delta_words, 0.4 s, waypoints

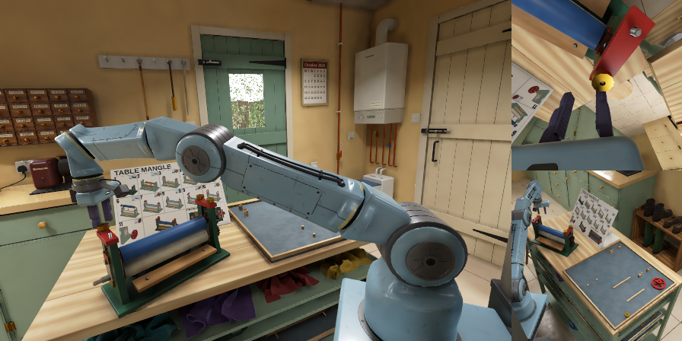R -410 234 559, 0 100 0, -4 0 -100, 34. Base. Camera 1291, -1 21 98, 100 6 0

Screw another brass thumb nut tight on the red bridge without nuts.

R right 22 away 10 tipaway 0 B500500500
